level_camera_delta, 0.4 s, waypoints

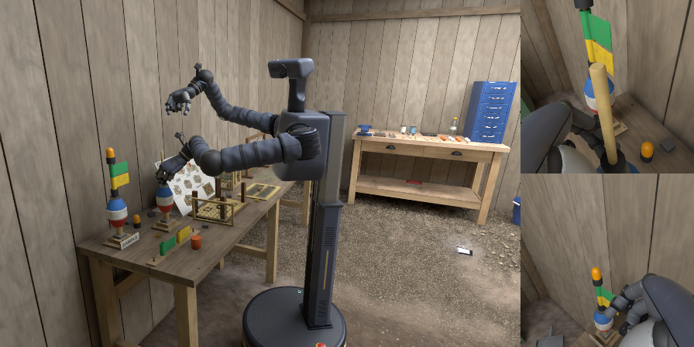R -341 133 1286, 4 76 -64, -100 0 -5, 33, tips 15 14 124, 15 79 125, 7 44 74, -10 40 66, -21 39 60. L -422 432 1309, -41 87 29, 58 0 81, 23, tips 15 -25 124, 24 -63 126, 7 -63 125, -10 -40 66, -22 -39 59. Base. Camera 1428, 1 29 96, 100 -2 0

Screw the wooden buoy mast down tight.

R500500500t499501500i500500500m500500500r500500500l500500500 L500501499500534500481t503466487i497516494m499514494r500500497l501499498
